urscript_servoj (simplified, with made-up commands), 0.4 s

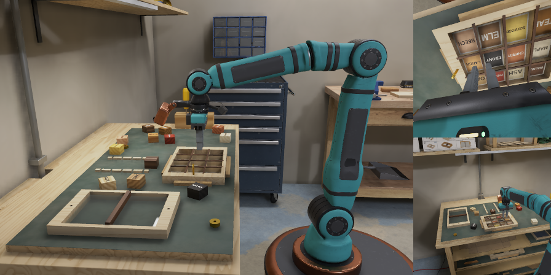R joints -6 -10 112 0 78 7, 550 48 77, 0 0 -100, 2 100 0, 18. Base. Camera 443 1218 466, 7 -95 -29, -100 -7 -1
servoj([-0.0993, -0.1704, 1.9547, -0.0018, 1.3540, 0.1162])
rq_move(213)
set_base([0.000, 0.000, 0.0000])

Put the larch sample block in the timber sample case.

servoj([0.0212, -0.0771, 1.8360, -0.0004, 1.3803, -0.0758])
rq_move(120)
set_base([0.000, 0.000, 0.0001])
